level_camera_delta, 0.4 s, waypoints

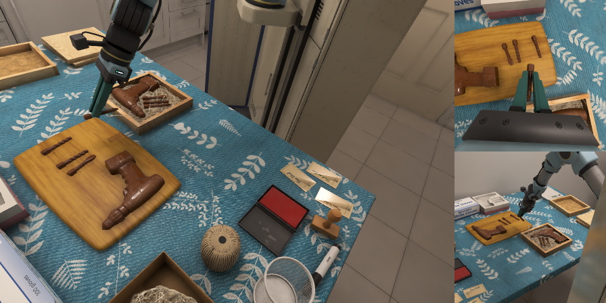R -279 413 501, -42 86 -30, -58 1 81, 10. Camera 513, 9 72 69, 99 -12 0

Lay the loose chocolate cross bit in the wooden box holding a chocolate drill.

R617517615501493500498
